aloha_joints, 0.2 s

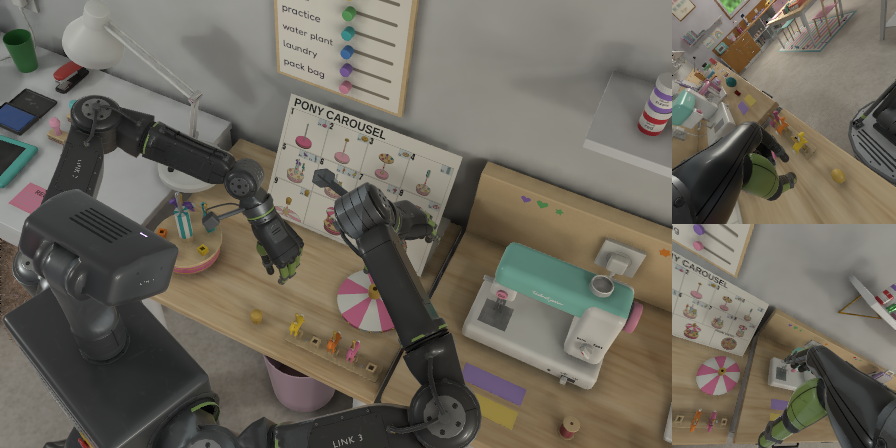R joints 109 38 -74 106 -102 98 -115, 484 -129 360, 0 0 -100, 100 0 0, 96, tips 15 -12 123, 21 106 124, 4 106 125, -13 107 122, -28 104 102. L joints 98 47 -109 109 115 -46 -39, 408 100 109, -3 2 -100, -2 100 2, 7, tips 15 -31 125, 15 -63 126, 6 -44 74, -10 -40 66, -21 -39 59. Torso joints 354. Base. Camera -104 -564 1329, 45 43 -78, 72 -69 3
[1.713, 0.823, -1.905, 1.905, 1.999, -0.804, -0.684, 0.08, 0.015, -0.031, 0.125, 0.015, -0.063, 0.126, 0.006, -0.044, 0.074, -0.010, -0.040, 0.066, -0.021, -0.039, 0.059, 1.905, 0.664, -1.300, 1.842, -1.787, 1.707, -2.011, 1.00, 0.015, -0.012, 0.123, 0.021, 0.106, 0.124, 0.004, 0.106, 0.125, -0.013, 0.107, 0.122, -0.028, 0.104, 0.102, 0.354, 0.000, 0.000, 0.000]

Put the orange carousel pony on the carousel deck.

[1.811, 0.724, -2.045, 1.993, 1.752, -0.585, -0.207, 0.08, 0.015, -0.031, 0.125, 0.015, -0.063, 0.126, 0.006, -0.044, 0.074, -0.010, -0.040, 0.066, -0.021, -0.039, 0.059, 1.902, 0.665, -1.302, 1.846, -1.790, 1.705, -2.009, 1.00, 0.015, -0.012, 0.123, 0.021, 0.106, 0.124, 0.004, 0.106, 0.125, -0.013, 0.107, 0.122, -0.028, 0.104, 0.102, 0.356, 0.000, 0.000, 0.000]
